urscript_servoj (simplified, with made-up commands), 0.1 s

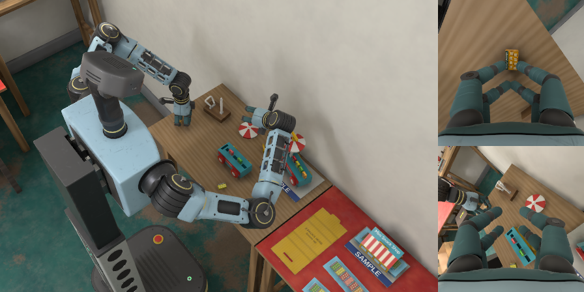R joints 48 31 -42 90 86 -72 88, 540 -38 208, 11 74 -66, 66 -55 -50, 26, tips 19 -21 131, 19 21 131, -19 21 131, -19 -21 131. L joints 88 52 -120 108 78 -60 -77, 415 225 27, -1 0 -100, 74 68 0, 14, tips 19 15 129, 19 -15 130, -19 -6 127, -19 6 127. Torso joints 719. Base. Camera -230 -840 1578, 35 46 -81, 78 -63 -2
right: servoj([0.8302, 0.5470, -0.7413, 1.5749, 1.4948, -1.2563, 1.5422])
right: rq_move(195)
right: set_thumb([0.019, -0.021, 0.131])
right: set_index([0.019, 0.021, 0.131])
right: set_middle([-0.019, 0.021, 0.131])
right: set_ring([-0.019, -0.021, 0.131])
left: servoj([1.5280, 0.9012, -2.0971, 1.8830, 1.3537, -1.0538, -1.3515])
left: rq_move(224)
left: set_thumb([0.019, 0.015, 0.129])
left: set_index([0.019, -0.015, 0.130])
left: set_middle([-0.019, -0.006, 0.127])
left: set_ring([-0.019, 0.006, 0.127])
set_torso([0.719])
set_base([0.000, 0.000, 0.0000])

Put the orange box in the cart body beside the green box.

right: servoj([0.8290, 0.5474, -0.7410, 1.5743, 1.4925, -1.2519, 1.5410])
right: rq_move(196)
left: servoj([1.5280, 0.9281, -2.0530, 1.9036, 1.3655, -1.0963, -0.9833])
left: rq_move(255)
left: set_thumb([0.019, 0.004, 0.125])
left: set_index([0.019, 0.002, 0.123])
left: set_middle([-0.019, 0.001, 0.123])
left: set_ring([-0.019, -0.001, 0.124])
set_base([0.000, 0.000, -0.0002])
